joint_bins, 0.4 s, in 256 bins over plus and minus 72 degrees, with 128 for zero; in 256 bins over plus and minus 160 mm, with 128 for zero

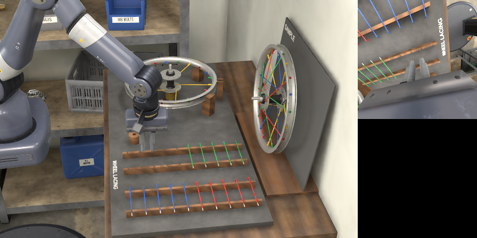R joints 29 39 87 6 56 63, 461 -200 111, 0 11 -99, -100 10 1, 14. Torso joints 542. Base. Camera 334 -1432 1036, 14 82 -56, 98 -17 0

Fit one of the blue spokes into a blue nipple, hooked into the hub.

151 137 118 131 134 101 33 128 128 128 128
